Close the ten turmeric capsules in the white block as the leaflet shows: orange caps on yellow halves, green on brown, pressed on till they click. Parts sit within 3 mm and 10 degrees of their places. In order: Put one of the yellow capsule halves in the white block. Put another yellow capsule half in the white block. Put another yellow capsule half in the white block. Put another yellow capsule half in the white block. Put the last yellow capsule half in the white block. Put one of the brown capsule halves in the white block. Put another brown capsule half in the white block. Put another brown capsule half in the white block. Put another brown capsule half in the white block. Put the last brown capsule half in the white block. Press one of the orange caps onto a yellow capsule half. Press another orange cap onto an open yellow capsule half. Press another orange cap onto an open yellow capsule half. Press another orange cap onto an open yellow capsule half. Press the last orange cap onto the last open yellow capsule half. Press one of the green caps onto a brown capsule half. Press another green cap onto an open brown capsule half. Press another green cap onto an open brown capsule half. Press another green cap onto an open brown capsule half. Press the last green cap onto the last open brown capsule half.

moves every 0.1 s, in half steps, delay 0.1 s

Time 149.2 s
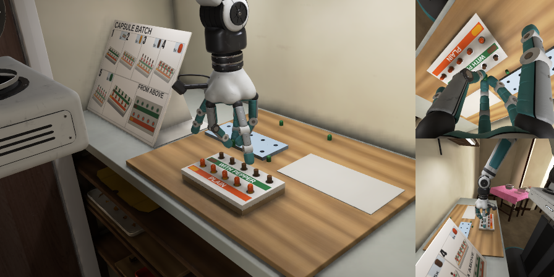C525 R502592447501600499581500558007t500489647i598468641m507510647r493509647l408470644e462442412

R482498516501494502500
R492498506502496500500i495501502l502501501
hold
Ri496501502
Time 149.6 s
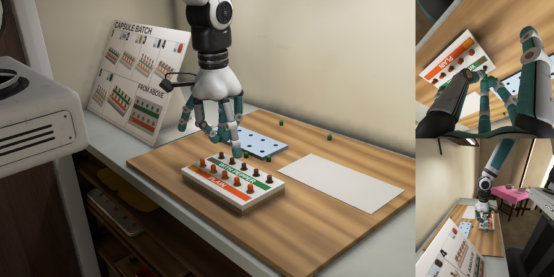C525 R498592451500600500578500562007t500489647i592470644m507510647r493509647l411471645e460442413

hold
hold
hold
R501510496
R501520496
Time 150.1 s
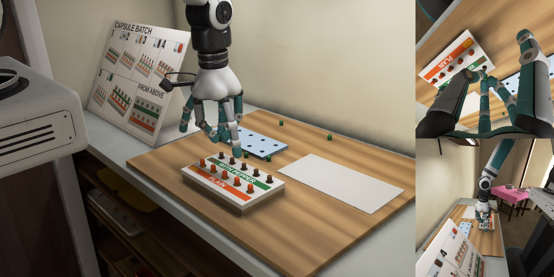C525 R498593451500600500579500562007t500489647i589471645m507510647r493509647l411471645e461442414

R501524496
R503524497
R503522497
R499520496
